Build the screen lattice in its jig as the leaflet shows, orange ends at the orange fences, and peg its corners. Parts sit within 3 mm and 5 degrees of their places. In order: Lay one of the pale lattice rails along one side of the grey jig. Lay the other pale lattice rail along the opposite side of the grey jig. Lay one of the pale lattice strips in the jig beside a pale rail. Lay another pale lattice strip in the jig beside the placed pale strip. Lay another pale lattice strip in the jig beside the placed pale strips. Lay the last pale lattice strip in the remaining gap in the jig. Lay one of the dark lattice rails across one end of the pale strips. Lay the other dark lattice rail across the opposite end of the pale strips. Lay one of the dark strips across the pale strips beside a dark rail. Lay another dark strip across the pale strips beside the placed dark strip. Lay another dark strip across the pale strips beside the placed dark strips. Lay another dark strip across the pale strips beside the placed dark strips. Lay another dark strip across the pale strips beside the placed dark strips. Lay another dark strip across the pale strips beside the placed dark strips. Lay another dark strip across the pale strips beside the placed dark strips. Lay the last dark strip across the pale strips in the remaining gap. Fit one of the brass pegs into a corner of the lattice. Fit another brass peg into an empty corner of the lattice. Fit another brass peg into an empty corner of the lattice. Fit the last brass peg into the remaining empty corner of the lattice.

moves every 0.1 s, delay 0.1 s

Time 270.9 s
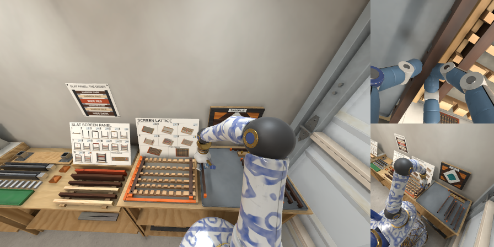C536 R517660359500600499400500504005t500479646i506501647m495502647e544546302

R430499504
R429499504500500501500
R430500504
R430500504500500501500
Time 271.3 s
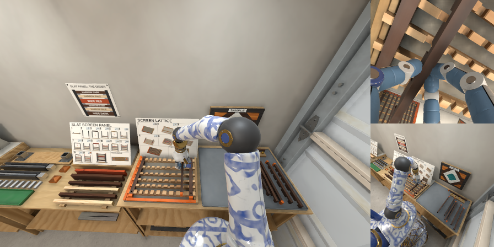C536 R487660360499600499400499503005t500479646i506501647m495502647e531552309

R430500504
R429500504
R430500504
R432501504
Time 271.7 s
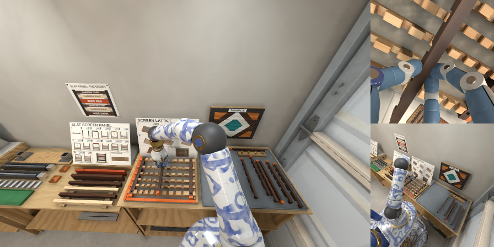C536 R457660362499600498400499503005t500479646i506501647m495502647e515563316

R438503504
R452508503501500502500
R470513502
R486513502
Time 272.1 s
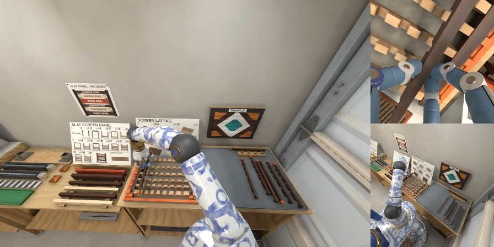C536 R437663363498600498400498504005t500479646i506501647m495502647e501575318

R496510502
R501505501
hold
hold
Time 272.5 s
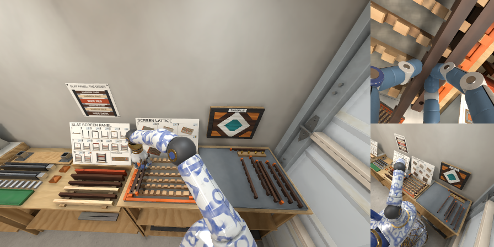C536 R436666363497600498400497504005t500479646i506501647m495502647e499577318

hold
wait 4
R501500500499500500500
R500502500498501500500
R500503501498502500500
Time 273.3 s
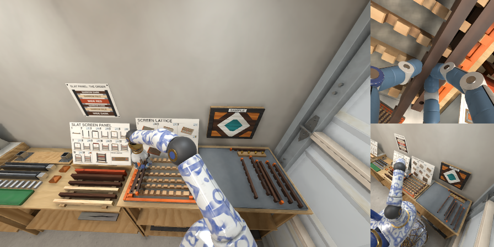C536 R436666363497600498400497504005t500479646i506501647m495502647e500577319

R500504501
R500504500
R500505500
R500505500
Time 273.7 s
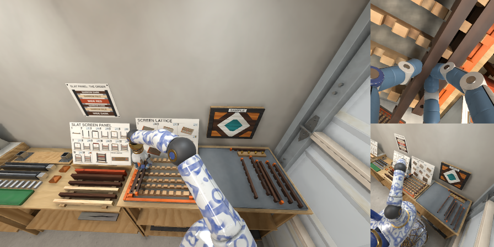C536 R436668363497600496400497505005t500479646i506501647m495502647e499579319

R500504500
R500504500
R500504500
R501504500
